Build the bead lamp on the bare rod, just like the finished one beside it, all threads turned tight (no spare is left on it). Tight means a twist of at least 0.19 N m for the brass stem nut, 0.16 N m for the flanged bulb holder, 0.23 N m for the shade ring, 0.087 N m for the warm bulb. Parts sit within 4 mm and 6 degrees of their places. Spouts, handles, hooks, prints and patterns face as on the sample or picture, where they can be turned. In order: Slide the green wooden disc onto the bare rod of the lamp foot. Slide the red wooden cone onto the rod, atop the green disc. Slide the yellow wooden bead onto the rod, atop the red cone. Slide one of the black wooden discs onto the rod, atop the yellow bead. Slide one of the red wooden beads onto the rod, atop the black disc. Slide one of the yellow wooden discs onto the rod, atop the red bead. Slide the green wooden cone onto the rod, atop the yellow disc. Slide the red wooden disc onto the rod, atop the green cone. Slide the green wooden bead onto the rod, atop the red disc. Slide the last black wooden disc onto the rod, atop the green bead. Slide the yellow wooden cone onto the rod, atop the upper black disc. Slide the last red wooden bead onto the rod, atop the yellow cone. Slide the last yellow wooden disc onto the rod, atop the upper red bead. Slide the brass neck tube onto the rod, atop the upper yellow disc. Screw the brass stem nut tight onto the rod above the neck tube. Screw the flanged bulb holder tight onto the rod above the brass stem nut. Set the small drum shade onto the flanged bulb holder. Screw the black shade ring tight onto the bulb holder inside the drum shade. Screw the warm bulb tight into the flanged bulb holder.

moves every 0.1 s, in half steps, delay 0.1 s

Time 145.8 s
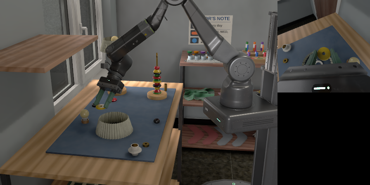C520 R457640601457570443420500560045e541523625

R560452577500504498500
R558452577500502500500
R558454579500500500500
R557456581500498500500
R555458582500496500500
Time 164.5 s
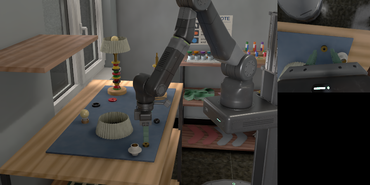C520 R502666564500600500497500400046e548528578

R500518502
R500534502
R500536502
R500526502
R502512502
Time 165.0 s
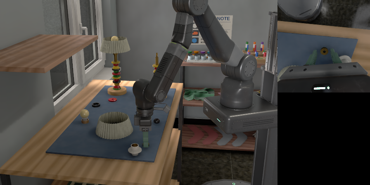C520 R502673564500600500497500400046e544533575

hold
hold
R500500500500500500474
hold
hold
hold
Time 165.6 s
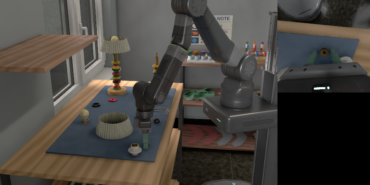C520 R502674564500600500497500400037e544533575

hold
R502498502
hold
R502498502500500500494
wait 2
R502492512500492500500
R504484527500486500500
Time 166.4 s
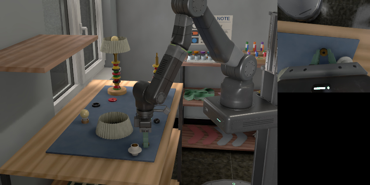C520 R502673565500600500500500400025e544533576

R507470556500480500500
R508458583500474500500
R510452595500472500500
R512450595500474500500
R512450595500474500500
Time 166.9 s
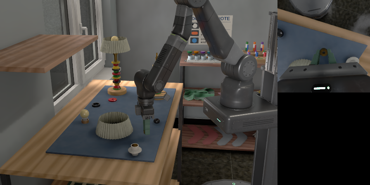C520 R504664584500600500521500402025e548522591

R510448595500474500500
R513448593502476500500
R513448591502476500500
R513446591502474500500
R513446593502474500500
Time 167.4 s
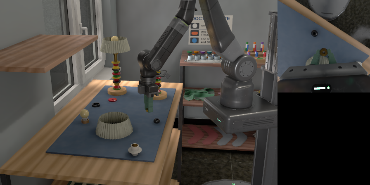C520 R507650610500600499543500410025e558512609

R513446591500476500500
R513446591500476500500
R513444591502474500500
R513444589502472500500
R513446589502472498500
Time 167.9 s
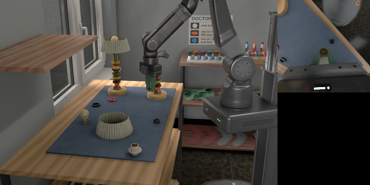C520 R510634635500600499564500423025e571506621

R513448591502474498500
R513448591502474500500
R513448593500474500500
R515450594500472500500
R515452594502472500500
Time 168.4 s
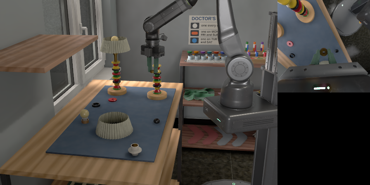C520 R514619663500600499583500445025e579503629

R514456596502474500500
R514462598502474500500
R516468598502474500500
R516472598500474498500
R515480590500478498500
